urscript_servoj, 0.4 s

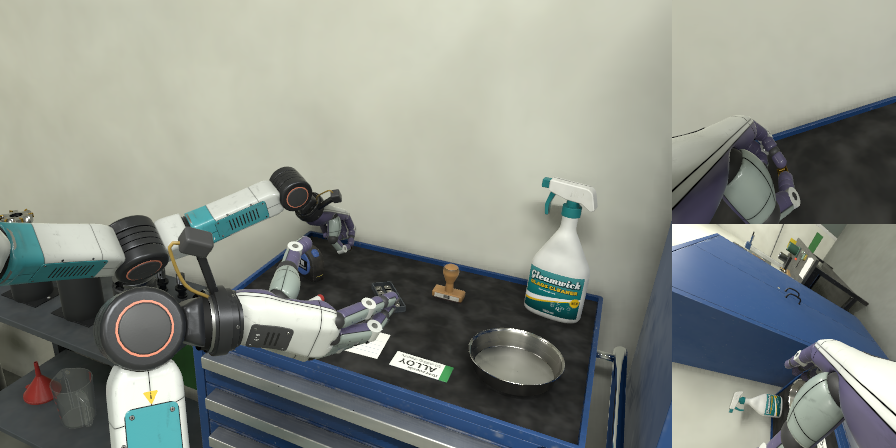R joints 46 23 -22 140 9 -93 142, 523 -99 1262, 74 67 9, 64 -67 -38, 93, tips 15 -10 122, 21 103 119, 4 105 123, -13 105 119, -28 101 98. L joints 62 36 -23 53 29 -64 53, 740 463 993, 32 -27 -91, -64 -77 0, 0, tips 18 -36 104, 20 -57 104, 7 -34 78, -8 -30 70, -17 -31 63. Torso joints 421. Camera 336 -606 1560, 30 86 -40, 95 -32 2
servoj([0.7968, 0.3931, -0.3886, 2.4458, 0.1556, -1.6164, 2.4763]) # right
rq_move(0) # right
set_thumb([0.015, -0.010, 0.122]) # right
set_index([0.021, 0.103, 0.119]) # right
set_middle([0.004, 0.105, 0.123]) # right
set_ring([-0.013, 0.105, 0.119]) # right
set_little([-0.028, 0.101, 0.098]) # right
servoj([1.0780, 0.6284, -0.3946, 0.9195, 0.4986, -1.1214, 0.9282]) # left
rq_move(255) # left
set_thumb([0.018, -0.036, 0.104]) # left
set_index([0.020, -0.057, 0.104]) # left
set_middle([0.007, -0.034, 0.078]) # left
set_ring([-0.008, -0.030, 0.070]) # left
set_little([-0.017, -0.031, 0.063]) # left
set_torso([0.421])

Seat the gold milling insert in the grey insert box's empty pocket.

servoj([1.0801, 0.5442, -0.4837, 1.1004, 0.2690, -1.3618, 1.3340]) # left
rq_move(254) # left
set_thumb([0.017, -0.038, 0.102]) # left
set_index([0.020, -0.054, 0.102]) # left
set_ring([-0.008, -0.029, 0.069]) # left
set_little([-0.016, -0.031, 0.063]) # left
